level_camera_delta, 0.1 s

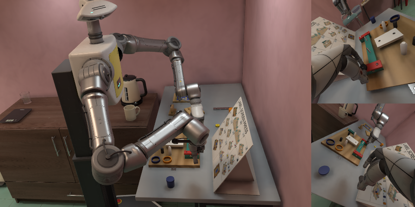R 93 770 958, 0 100 0, 16 0 99, 17, tips 16 27 122, 17 75 123, 7 47 80, -11 43 71. L 141 865 1326, 0 100 0, -9 0 100, 8, tips 17 -35 122, 18 -69 123, 7 -49 68, -11 -47 60. Base. Camera 922, -5 45 89, 99 11 0

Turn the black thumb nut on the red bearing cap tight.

R500500500500500500500t501501500i500500500m500500500r500500500 L500498501500494500492t500499500i500501500m500501500r500501500 B500500500
